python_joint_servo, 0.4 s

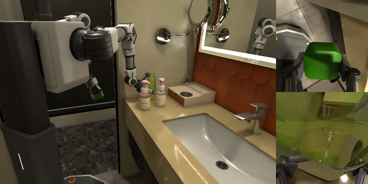R joints 101 -13 95 48 52 -3, 653 -268 856, 69 -47 -54, -56 -83 0, 82. L joints 110 -16 112 108 -32 108, 447 74 832, 0 -43 -90, 36 -84 40, 58. Torso joints 735. Camera -481 -676 1327, 84 39 -37, 42 -91 1
right.servo_j([1.758, -0.221, 1.660, 0.843, 0.907, -0.050])
right.gripper.move(0.082)
left.servo_j([1.924, -0.284, 1.961, 1.880, -0.556, 1.885])
left.gripper.move(0.058)
torso.move(0.735)

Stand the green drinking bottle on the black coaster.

right.servo_j([1.758, -0.221, 1.658, 0.845, 0.904, -0.053])
right.gripper.move(0.036)
left.gripper.move(0.048)
